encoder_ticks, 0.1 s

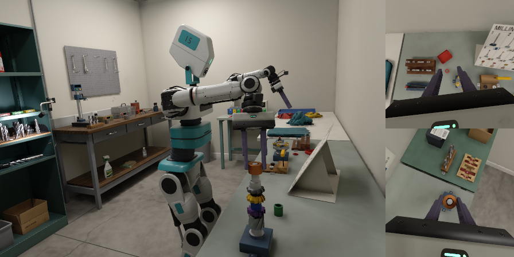R joints 111 62 -106 66 -105 92 77, 524 -609 1054, 9 -38 -92, -97 -24 0, 41. L joints 128 60 -114 94 -89 77 40, 571 381 1121, 46 7 -88, 14 -99 0, 48. Torso joints 376. Base. Camera 660 -1361 1325, -40 90 -19, 92 40 -7
3316,2757,841,2801,855,3096,2926,41,3509,2733,748,3118,1036,2921,2504,48,376,0,0,2048

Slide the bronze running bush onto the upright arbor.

3296,2767,840,2818,853,3075,2942,32,3509,2734,748,3119,1036,2921,2504,48,376,0,0,2048
